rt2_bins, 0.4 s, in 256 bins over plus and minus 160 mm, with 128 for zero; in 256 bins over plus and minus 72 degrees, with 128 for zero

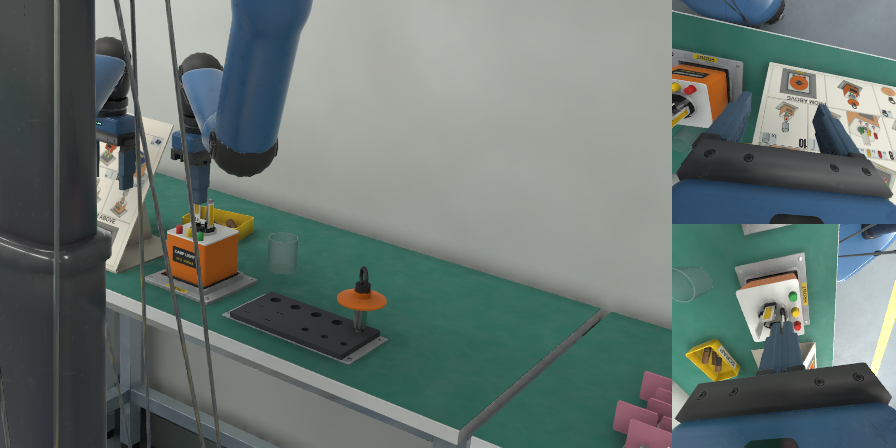R 373 150 176, 0 0 -100, -100 3 0, 2. L 331 328 180, 0 0 -100, 3 100 0, 79. Base. Camera -966 -957 765, 80 49 -34, 54 -84 7

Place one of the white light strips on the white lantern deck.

0 128 127 123 128 128 128 254 128 128 128 128 128 128 39 128 128 128
